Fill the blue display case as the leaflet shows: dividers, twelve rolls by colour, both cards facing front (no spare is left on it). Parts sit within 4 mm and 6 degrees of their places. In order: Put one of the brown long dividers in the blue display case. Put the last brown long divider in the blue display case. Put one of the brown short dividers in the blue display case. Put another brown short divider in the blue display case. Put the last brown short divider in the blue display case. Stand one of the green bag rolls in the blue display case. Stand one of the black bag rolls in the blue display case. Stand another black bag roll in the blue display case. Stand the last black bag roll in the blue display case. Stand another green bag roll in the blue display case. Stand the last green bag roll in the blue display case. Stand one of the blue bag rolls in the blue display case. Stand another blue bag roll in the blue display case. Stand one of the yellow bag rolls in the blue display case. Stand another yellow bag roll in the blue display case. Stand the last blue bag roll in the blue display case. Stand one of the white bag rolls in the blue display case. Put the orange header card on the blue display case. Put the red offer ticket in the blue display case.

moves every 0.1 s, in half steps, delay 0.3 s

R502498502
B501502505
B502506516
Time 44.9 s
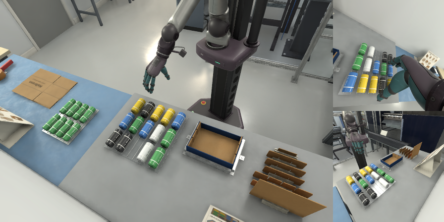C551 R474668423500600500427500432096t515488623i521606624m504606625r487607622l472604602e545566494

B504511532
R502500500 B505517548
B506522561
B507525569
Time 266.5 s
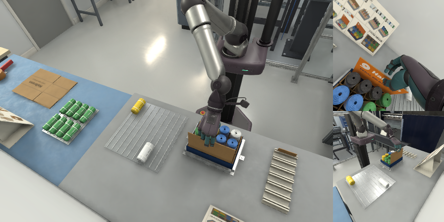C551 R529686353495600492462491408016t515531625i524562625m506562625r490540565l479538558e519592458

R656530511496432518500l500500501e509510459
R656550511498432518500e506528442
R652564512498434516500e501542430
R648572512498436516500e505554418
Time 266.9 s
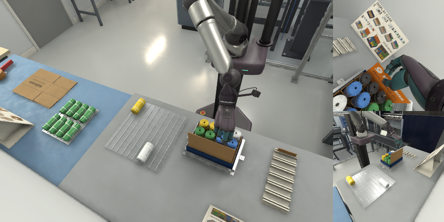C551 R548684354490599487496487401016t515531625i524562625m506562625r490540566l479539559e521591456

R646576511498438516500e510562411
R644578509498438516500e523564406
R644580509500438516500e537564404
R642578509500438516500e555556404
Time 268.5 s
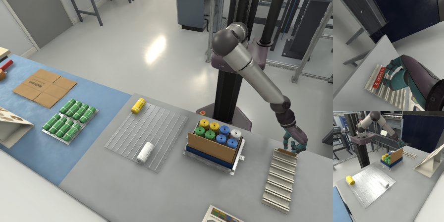C551 R620721356484594470588500453016t515531625i524562625m506562625r490540566l478539559e544614415

Rt500499500i500503501
Rt499490502i499513503m500492494
Rt500475502i498528503m499482476
Rt500463499i495536499m500482461
Rt501466497i495531496m500489461
Ri494517495m501498473
hold
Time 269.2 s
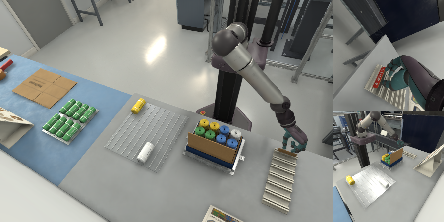C551 R620721356484594470588500453034t515516627i522582629m505549610r490540566l478539559e544614415

Rt500497499i497502499m501501495
Ri499501500
hold
hold
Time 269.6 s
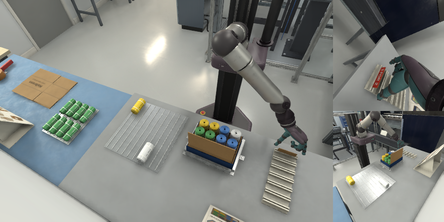C551 R620721356484594470588500453070t515489623i516605624m506543576r490540566l478539559e544614415

R500512502t500506501i500497501
R500524502t500508501i500496501
R500532502i500496501
R500530502t500504501i500495501
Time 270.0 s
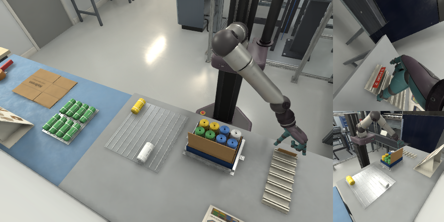C551 R620721356484594470588500453072t515488623i515606624m507544575r490540566l478539559e544614415

R499520504t499500500
hold
hold
hold
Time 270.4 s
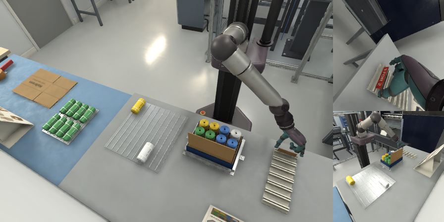C551 R620726356484594470588500453061t515496624i515600625m507544575r490540566l478539559e542620413

hold
Rt501506500i500495500
hold
Rt501506500i500496500
Rt500506500i500496500
Rt500506500i500495500
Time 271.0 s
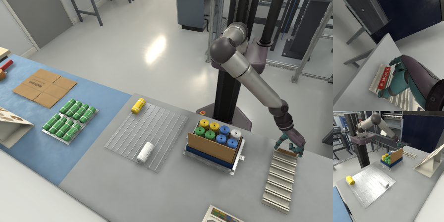C551 R620727356484594470588500453057t515498624i515595626m507544575r490540566l478539559e542621413

R498498502t500504500i500497500m500500499
Rt500508501i500493501m500500497r500500498l501501498
Rt500509501i500491501r500500497
Rt500511501i500489501m500500497l501501497
R500498502m500500497r500500497
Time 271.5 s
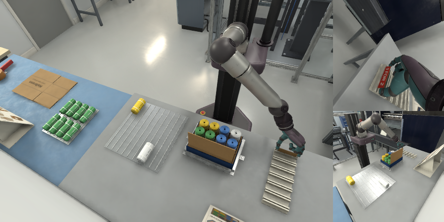C551 R620727356484594470588500453051t515503624i515593625m507544574r490540566l478539559e542620413

Rt500510500m500500497r500500497l501500498
Rm500500497l500500498
Rm500500497r500500497l500500498
hold
R500488502m500500497r500501497l500501498
R500468502e509468511
